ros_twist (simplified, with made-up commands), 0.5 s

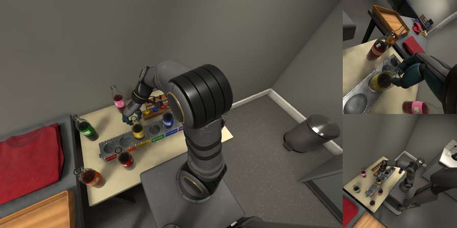R 373 130 190, 0 0 -100, -9 100 0, 18, tips 13 23 104, 18 53 105, 3 54 105. Base. Camera 4 128 733, 51 -24 -83, -43 -90 0

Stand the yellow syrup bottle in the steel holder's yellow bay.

twist: {linear: {x: 0.001, y: 0.000, z: 0.004}, angular: {x: 0.00, y: 0.00, z: 0.00}}
gripper: {position: 0.023}
thumb: {thumb_x: 0.000, thumb_y: -0.032, thumb_z: 0.007}
index: {index_x: 0.002, index_y: 0.023, index_z: 0.006}
middle: {middle_x: 0.000, middle_y: 0.019, middle_z: 0.004}
cmd_vel: {linear: {x: 0.000, y: 0.000}, angular: {z: 0.000}}
